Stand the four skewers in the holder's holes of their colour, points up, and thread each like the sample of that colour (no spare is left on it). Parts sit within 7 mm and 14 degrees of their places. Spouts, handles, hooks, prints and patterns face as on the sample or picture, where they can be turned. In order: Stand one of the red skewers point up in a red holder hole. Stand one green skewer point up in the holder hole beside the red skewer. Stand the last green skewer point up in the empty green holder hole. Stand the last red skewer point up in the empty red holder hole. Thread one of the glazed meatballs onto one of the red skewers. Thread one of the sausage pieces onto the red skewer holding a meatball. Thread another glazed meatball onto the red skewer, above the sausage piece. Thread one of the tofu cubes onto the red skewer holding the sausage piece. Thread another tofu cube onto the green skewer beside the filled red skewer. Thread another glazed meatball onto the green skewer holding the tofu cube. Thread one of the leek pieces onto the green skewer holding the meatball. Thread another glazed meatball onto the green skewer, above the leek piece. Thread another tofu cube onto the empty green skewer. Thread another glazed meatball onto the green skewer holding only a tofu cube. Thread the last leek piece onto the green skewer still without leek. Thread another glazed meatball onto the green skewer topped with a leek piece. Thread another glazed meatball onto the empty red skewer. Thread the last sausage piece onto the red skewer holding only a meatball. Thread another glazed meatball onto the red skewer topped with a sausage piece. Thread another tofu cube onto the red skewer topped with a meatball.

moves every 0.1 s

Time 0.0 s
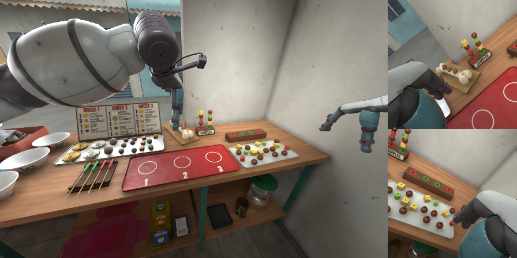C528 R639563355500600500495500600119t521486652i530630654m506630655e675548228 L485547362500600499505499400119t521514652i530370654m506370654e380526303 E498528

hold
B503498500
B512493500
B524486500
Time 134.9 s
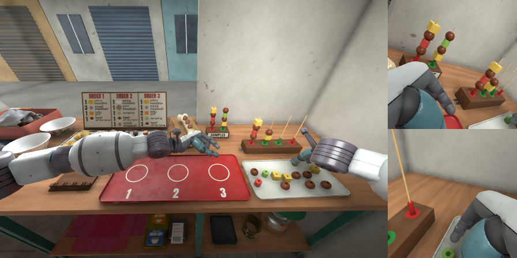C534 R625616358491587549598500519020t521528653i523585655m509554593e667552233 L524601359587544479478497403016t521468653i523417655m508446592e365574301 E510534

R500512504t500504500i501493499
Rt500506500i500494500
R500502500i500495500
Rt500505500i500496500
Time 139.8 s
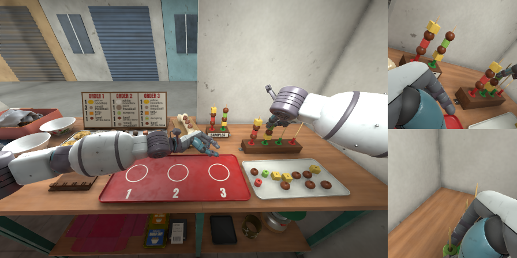C534 R598586387491586550598499520006t523538653i524574655m509556579e652544269 L524601359587544479478497403016t521468653i523417655m508446592e365574301 E510534

hold
R500503501t501510498i502490497
R500502501t501500500i500499500
Rt500499500i500501500
hold
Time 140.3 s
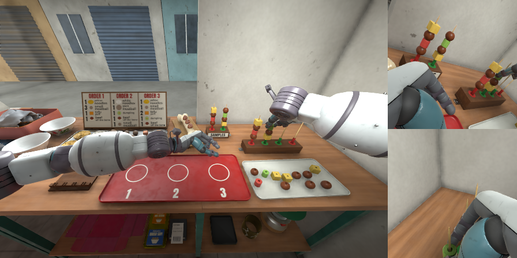C534 R598586387491586549598499520009t523535653i524576655m509556579e652544269 L524601359587544479478497403016t521468653i523417655m508446592e365573301 E510534

Rt500500499i500501500
hold
Rt500496500i499505500m500500501
R501500499t499491500i498511499m500501504
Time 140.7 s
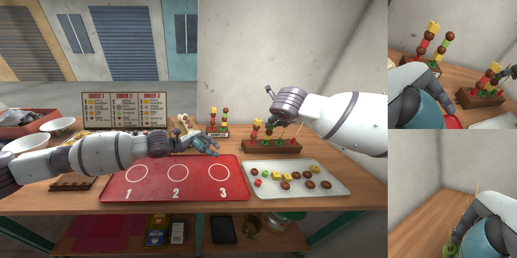C534 R598587387491587549598499520013t523533653i523579655m509556580e651545269 L524601359587544479478497403016t521468653i523417655m508446592e365573301 E510534

R501500496t499488500i498514499m500499508
R502500491t499492500m500499505
R504500481500499500500t499498500i499504500m500499509e509497485
R507500472500498500500e513496477
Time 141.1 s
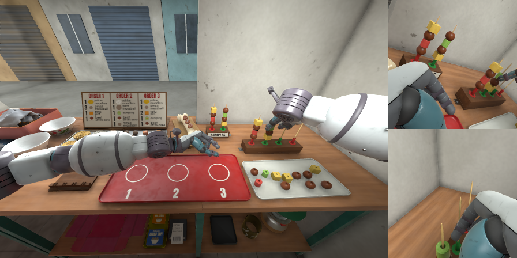C534 R599587382491587549598499521027t521525653i522591654m509554589e653544266 L524601359587544479478497403016t521468653i523417655m508446592e365573301 E510534

R512505464500497500500e520499464
R516511459500495501500e523503454
R520517455499493501500m500500501e524504446
R521520453499491500500e523505440
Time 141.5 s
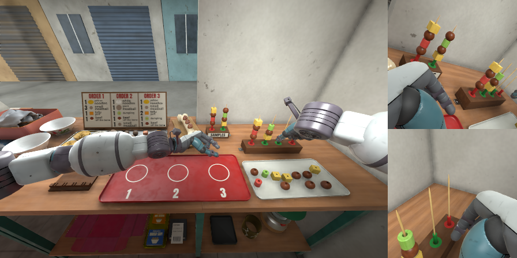C534 R605592366487587548596499528026t521525653i522590655m509555592e662545249 L524601359587544479478497403016t521468653i523417655m508446592e365573301 E510534

R521522452499491500500e521504436
R521522452500491501500e518503432
R521521452500491501500e514500431
R521521452499491501500
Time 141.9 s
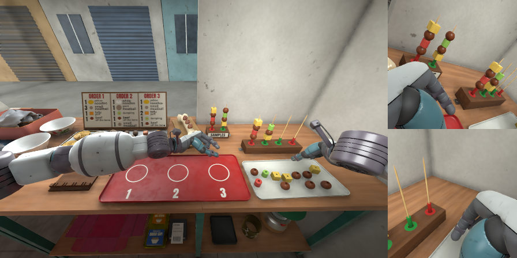C534 R614600346481587546592499540026t521525653i522590655m509555593e669546223 L524601359587544479478497403016t521468653i523417655m508446592e365574301 E510534

R521521453499491500500
R520522455499492500500
R516522463500493501500
R512521474500494501500
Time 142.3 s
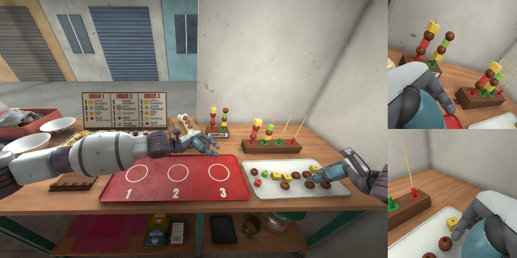C534 R621609330475587543587500549026t521525653i522590655m509555593e671545198 L524601359587544479478497403016t521468653i523417655m508446592e365574301 E510534

R506518487
R501513497
hold
hold
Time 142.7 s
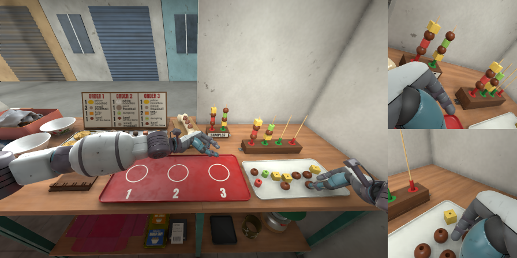C534 R622613328475587543586500551026t521525653i522590655m509555593e671545193 L524601359587544479478497403016t521468653i523417655m508446592e365574301 E510534

R500500500
hold
hold
R500511502t500503500i500497500
